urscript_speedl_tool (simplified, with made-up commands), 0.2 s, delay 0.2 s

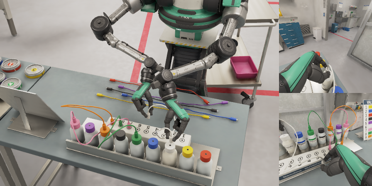R 3 984 1038, 31 79 -54, -85 -2 -52, 3, tips 15 33 124, 16 57 126, 6 45 63, -10 43 56, -22 42 51. L 90 894 817, -30 79 -54, -86 2 51, 3, tips 15 -33 124, 16 -58 125, 7 -45 63, -10 -43 56, -22 -41 51. Base. Camera 1072, -2 64 77, 100 3 0

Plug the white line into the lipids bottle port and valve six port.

right: speedl(in_tool([0.000, 0.002, 0.000, -0.01, 0.01, 0.01]), a=5)
right: rq_move(255)
right: set_thumb([0.000, 0.000, 0.000])
right: set_index([0.000, 0.000, 0.000])
right: set_middle([0.000, 0.000, 0.000])
right: set_ring([0.000, 0.000, 0.000])
right: set_little([0.000, 0.000, 0.000])
left: speedl(in_tool([0.000, 0.001, 0.003, -0.01, 0.01, -0.03]), a=5)
left: rq_move(255)
left: set_thumb([0.000, 0.000, 0.000])
left: set_index([0.000, 0.000, 0.000])
left: set_middle([0.000, 0.004, 0.008])
left: set_ring([0.000, 0.004, 0.005])
left: set_little([0.004, 0.004, 0.006])
set_base([0.000, 0.000, 0.00])
